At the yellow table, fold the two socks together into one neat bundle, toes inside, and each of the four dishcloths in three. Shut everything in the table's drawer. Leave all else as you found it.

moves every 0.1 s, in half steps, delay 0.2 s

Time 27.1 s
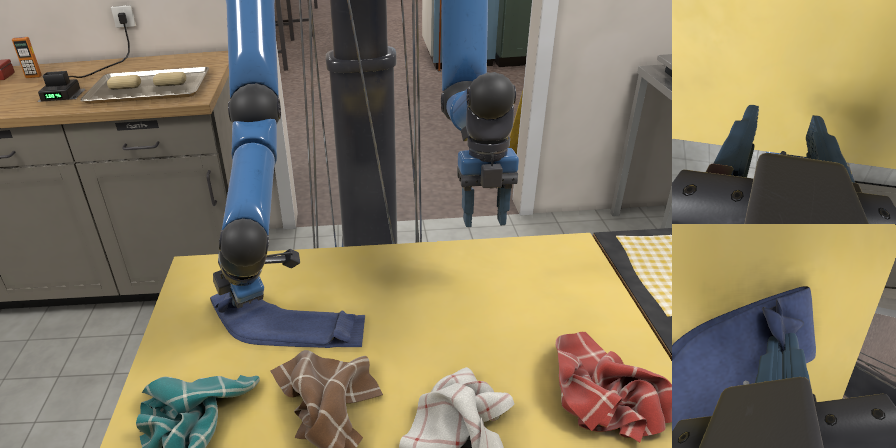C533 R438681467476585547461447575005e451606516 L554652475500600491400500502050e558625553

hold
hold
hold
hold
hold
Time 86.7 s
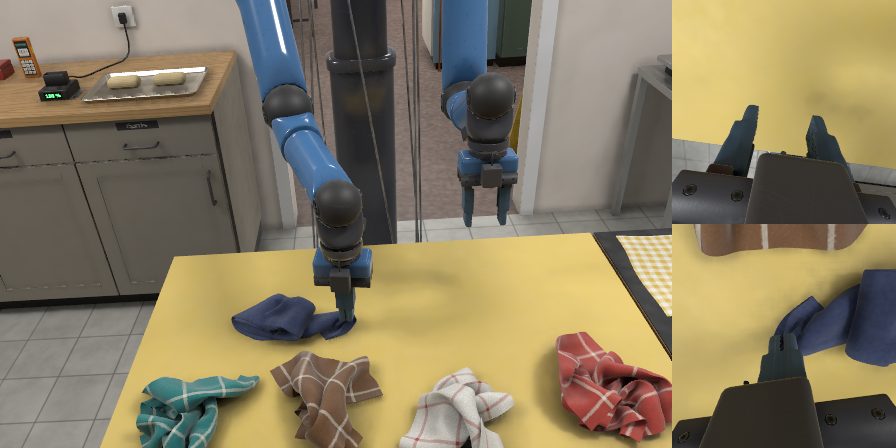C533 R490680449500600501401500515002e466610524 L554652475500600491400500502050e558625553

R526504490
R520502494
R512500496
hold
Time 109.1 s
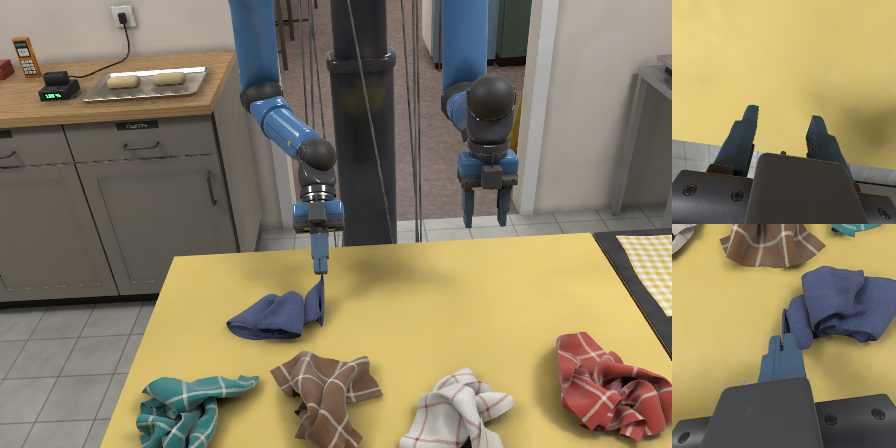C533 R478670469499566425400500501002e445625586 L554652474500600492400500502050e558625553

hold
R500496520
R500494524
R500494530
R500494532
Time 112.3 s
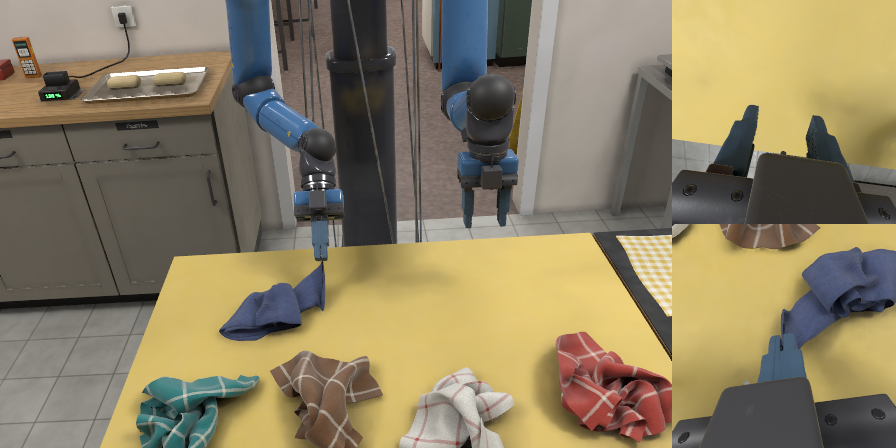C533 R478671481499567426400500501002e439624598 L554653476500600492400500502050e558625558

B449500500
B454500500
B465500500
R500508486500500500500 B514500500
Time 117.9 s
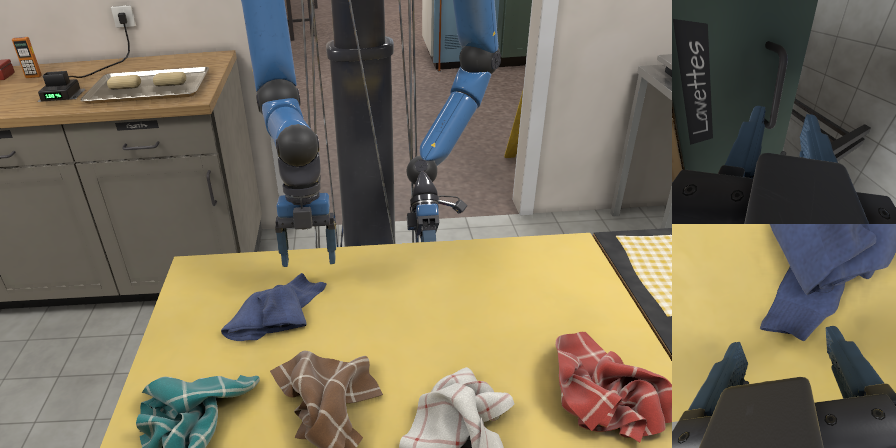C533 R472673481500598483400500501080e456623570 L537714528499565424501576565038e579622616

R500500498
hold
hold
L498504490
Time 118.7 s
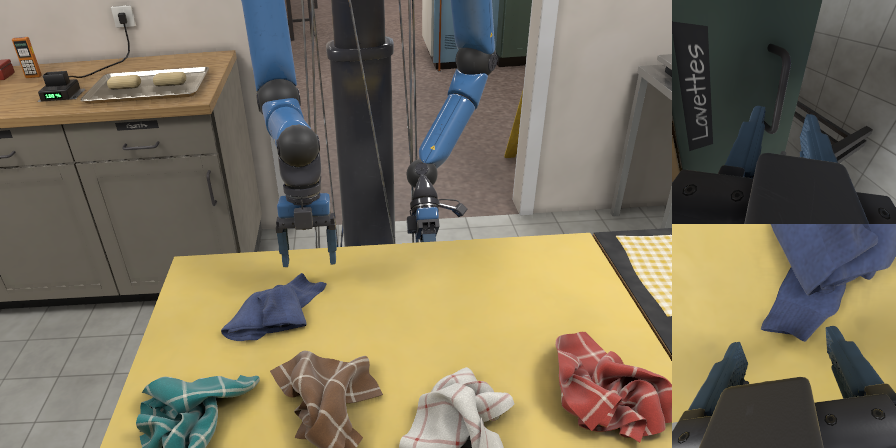C533 R472673481500598483400500501080e456623570 L537715525499564424501576564038e576623615

L500518472
L500518476
L500516478
L500516480
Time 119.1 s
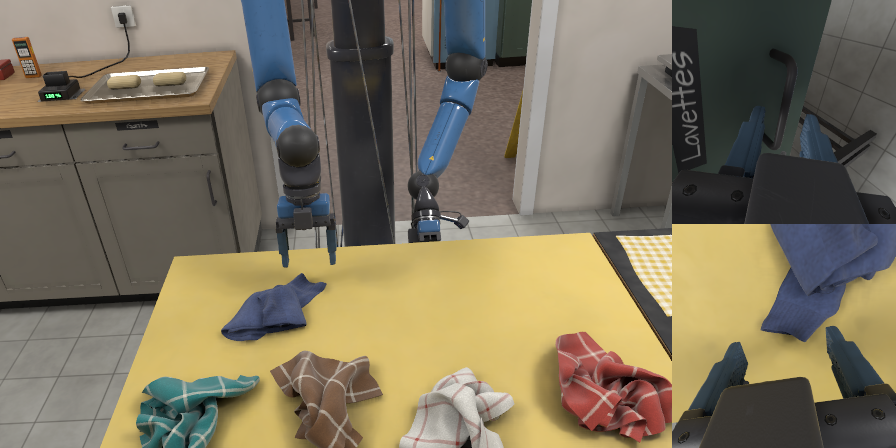C533 R472673481500598483400500501080e456623570 L537719518499564423501577564038e569625611

L500514484
L498510490
L500508496
L500504498
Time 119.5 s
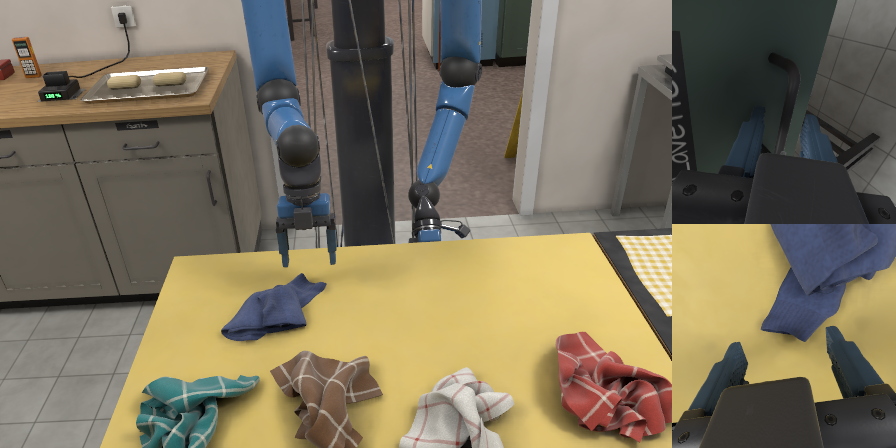C533 R472673481500598483400500501080e456623570 L537722514499564424501576564038e565626606

hold
hold
L500500500500500500494
hold
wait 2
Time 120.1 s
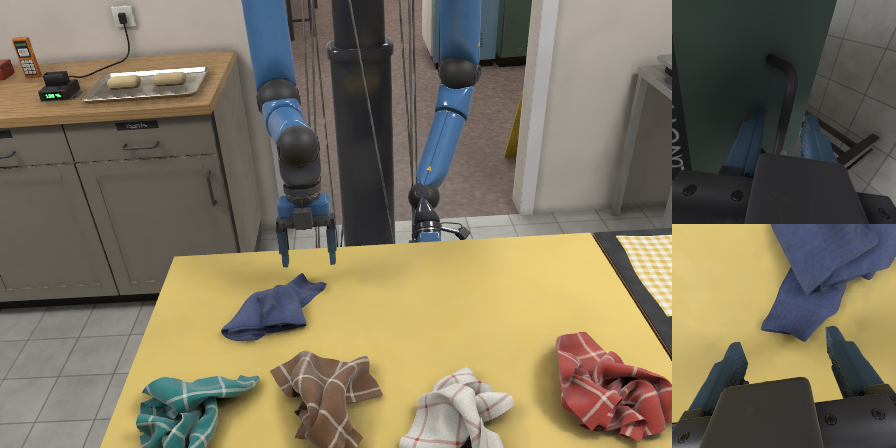C533 R472673481500598483400500501080e456623570 L537723513499564424501576564038e564626604

L500500500500500500494
hold
hold
L500498502500500500494
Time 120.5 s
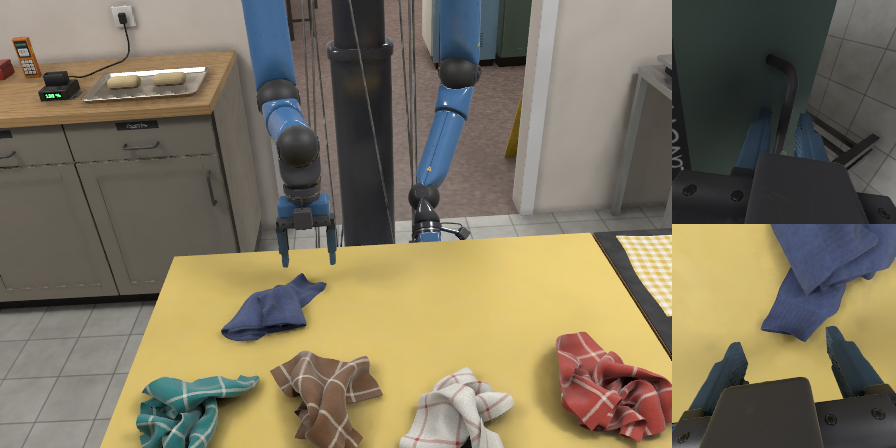C533 R472673481500598483400500501080e456623570 L537723513499564424501576564026e564626604

hold
L500500500500500500494
hold
hold
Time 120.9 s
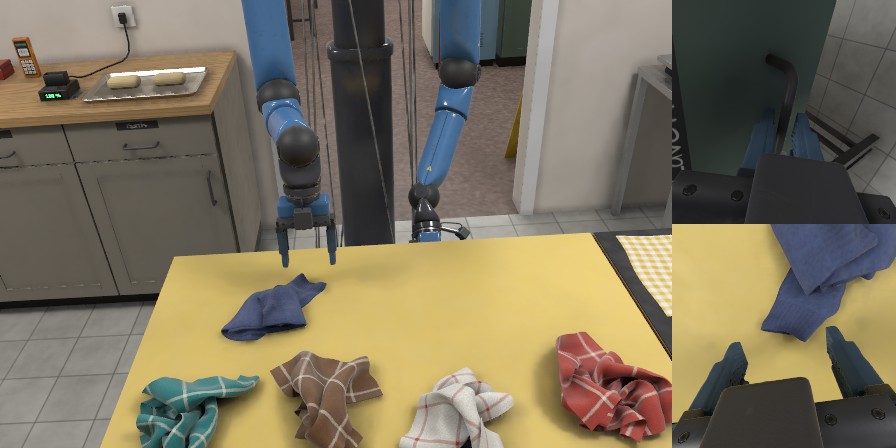C533 R472673481500598483400500501080e456623570 L537723513499564424501576564014e564626604

L500500500500500500495
hold
L500500502500500500497
hold
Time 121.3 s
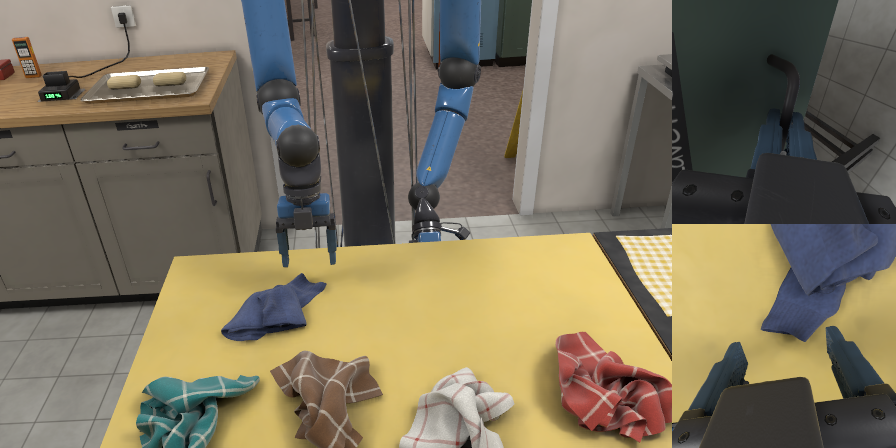C533 R472673481500598483400500501080e456622570 L537723513499564423500577564010e564626604

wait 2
L500500506
L500500512502502498500
L500500520504502498500
L502502526504502498500
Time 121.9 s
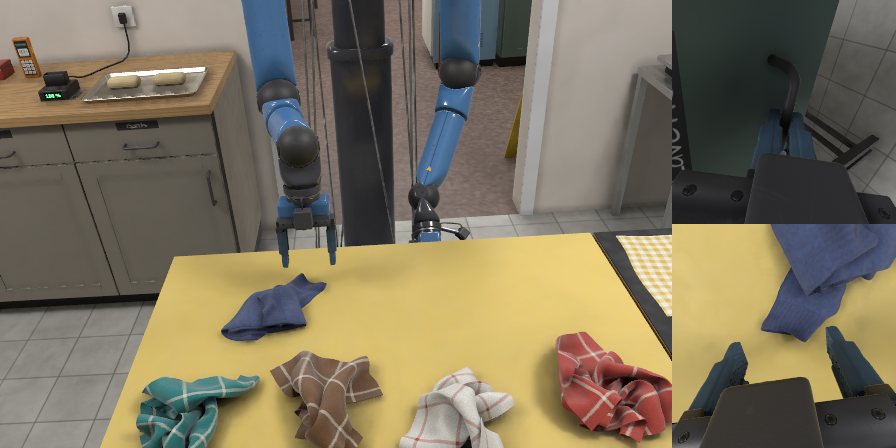C533 R472673481500598483400500501080e456623570 L537723513499564423500577564010e564626604

L502502530506502498500
L502502534508502498500
L502502536508502498500
L502502538508502498500
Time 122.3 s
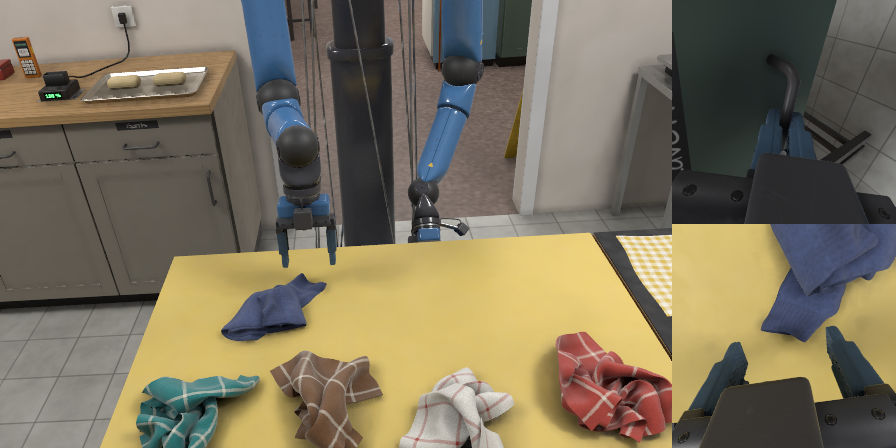C533 R472673481500598483400500501080e456622570 L537723518499567426500574567010e566625607

L502502542510502498500
L502502546512500498500
L502502548514500498500
L502502548514502498500
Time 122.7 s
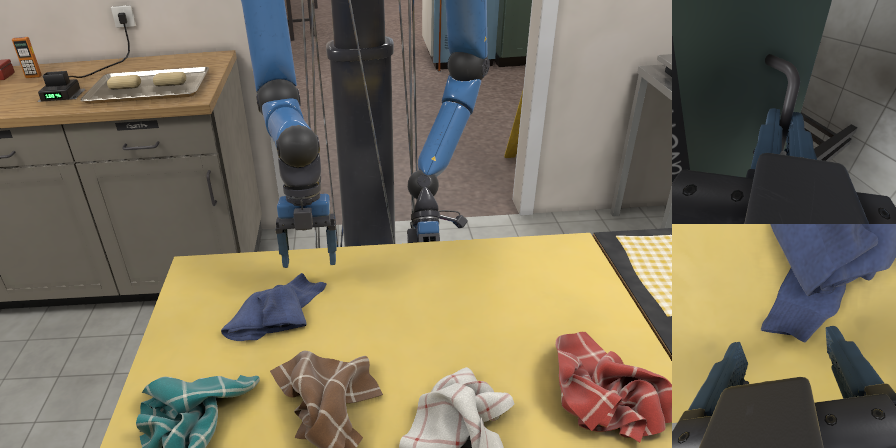C533 R472673481500599483400500501080e456622570 L537723526499571430500570571010e571624611

L502504548514502498500
L502504546512502498500
L502504546512502498500
L502504546514502496500
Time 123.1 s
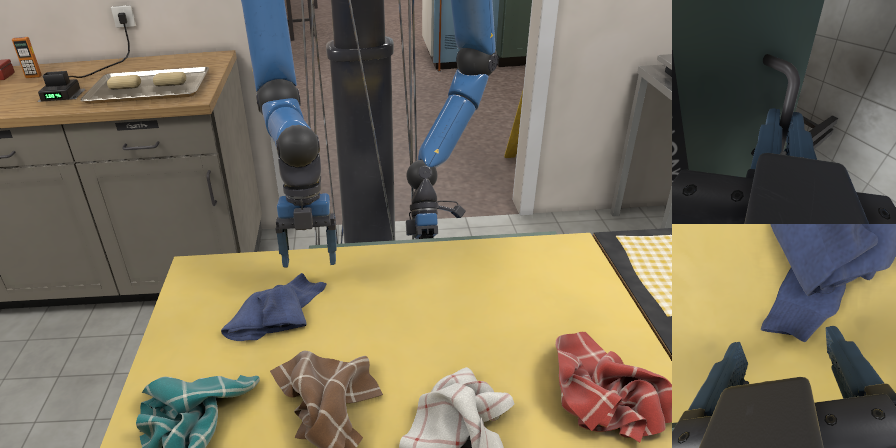C533 R472673481500598483400500501080e456622570 L537723537499578437500563578010e578622615

L502504546514502496500
L502504544512502498500
L502504534510502498500
L502504524
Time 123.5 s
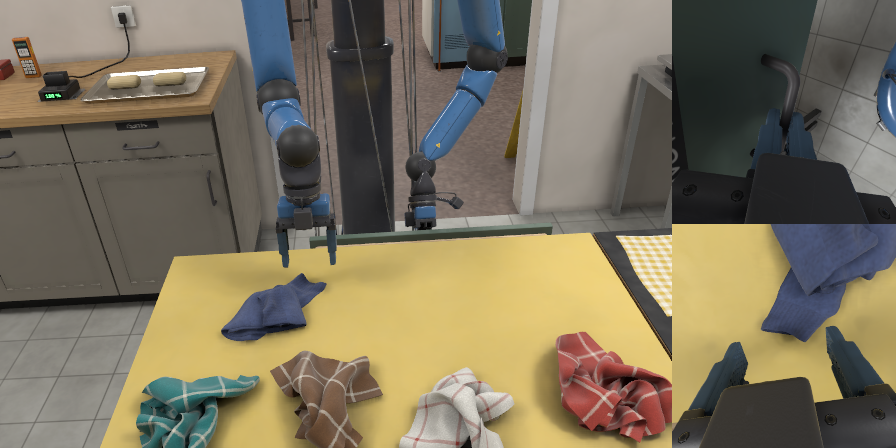C533 R472673481500598483400500501080e456622570 L537723545499583444500556583010e583621615

L502504516
hold
L502504504504502498500
hold
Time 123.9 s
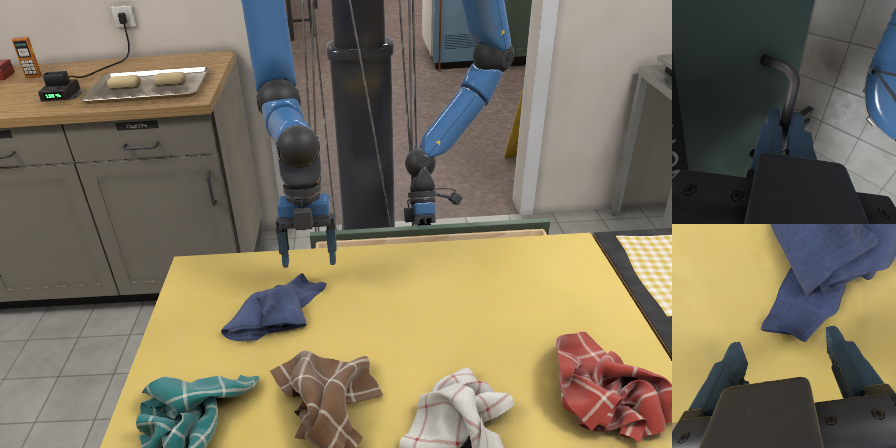C533 R472673481500598483400500501080e456622570 L537723549499584446500554584010e586620614

hold
B499500500
B491500500
B476500500
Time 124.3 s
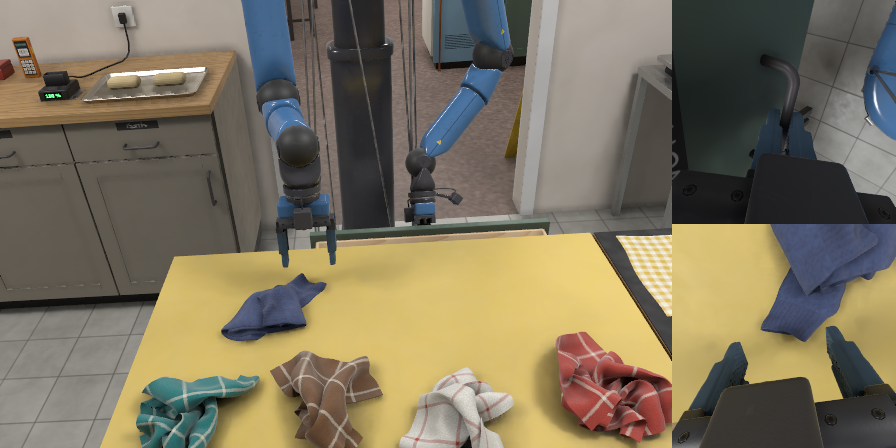C533 R472673481500598483400500501080e456622570 L537723549499585447500553585010e586620614

B461500500
B454500500
B455500500
B464500500
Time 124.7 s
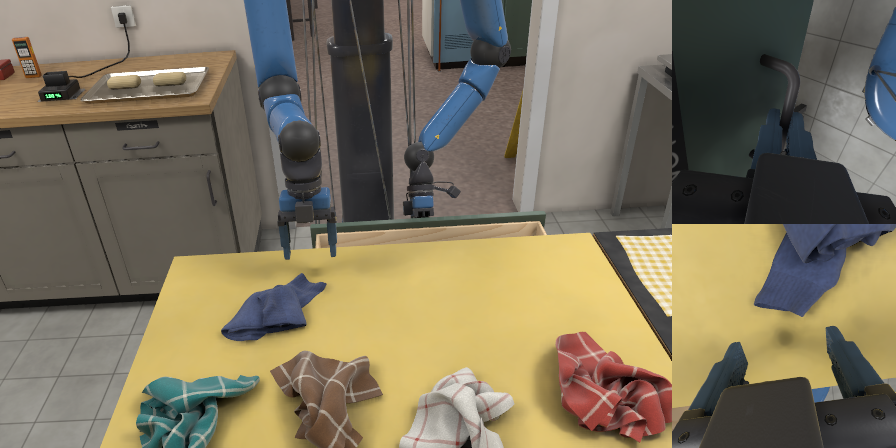C533 R472674492500599483400500501080e456622579 L537723560499585447500553585010e586620624

B480500500
hold
hold
hold
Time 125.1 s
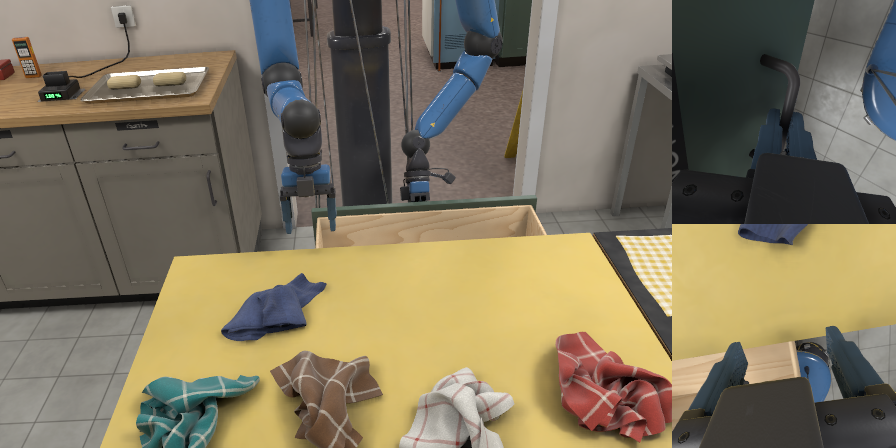C533 R472672508500598482400500501080e456623595 L537723575499585447500553585010e586620639

hold
hold
hold
hold
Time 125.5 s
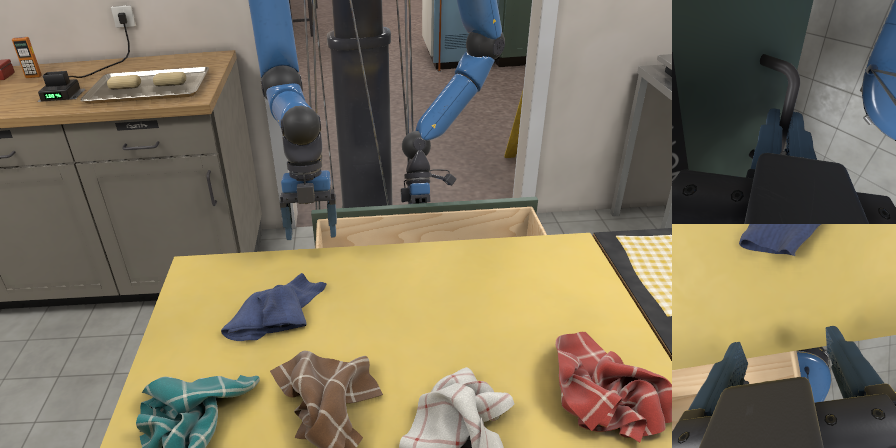C533 R472673506500599483400500501080e456622594 L537723573499585447500553585010e587620639

hold
hold
hold
L500500500500500500505
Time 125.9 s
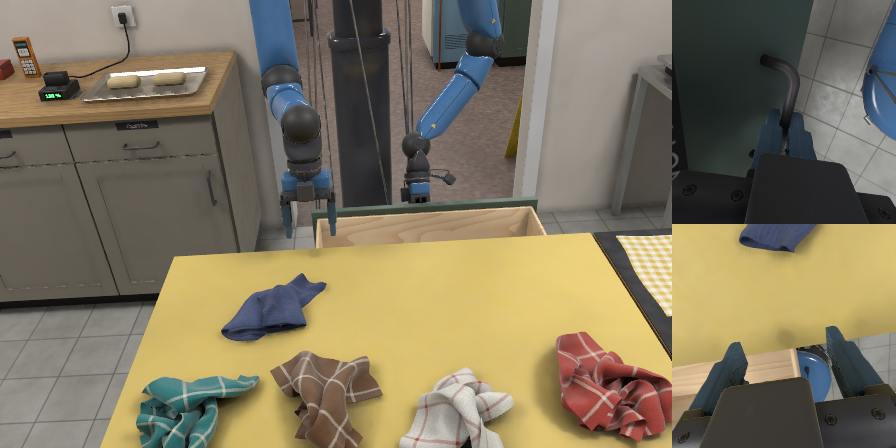C533 R472673506500598483400500501080e456623594 L537723574499585447500553585010e587620639

hold
L500500500500500500513
hold
hold
